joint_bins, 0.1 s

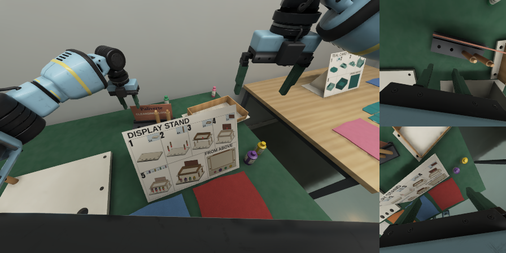R joints 122 35 -70 98 -76 115 -112, 457 -176 1194, 0 0 -100, 0 -100 0, 110. L joints 106 33 -78 63 82 -96 36, 623 285 999, 1 0 -100, 12 -99 0, 46. Torso joints 458. Base. Camera 160 2 1373, 67 1 -74, 2 -100 0

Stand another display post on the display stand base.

128 128 128 128 128 128 128 255 128 128 128 128 128 128 128 107 128 133 116 128
